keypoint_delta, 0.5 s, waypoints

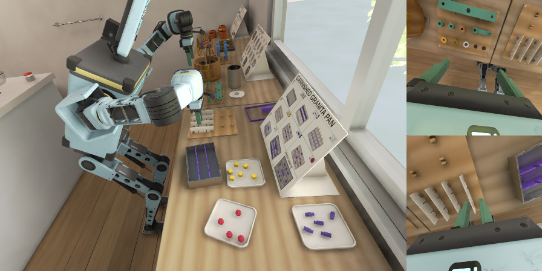R -90 567 867, 0 100 0, -12 0 -99, 22. L -121 402 1239, 1 100 0, -4 0 -100, 110. Base. Camera 659, -8 60 79, 99 13 0

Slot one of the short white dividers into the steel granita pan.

R501508514497500501505501501 L500500500 B500500500
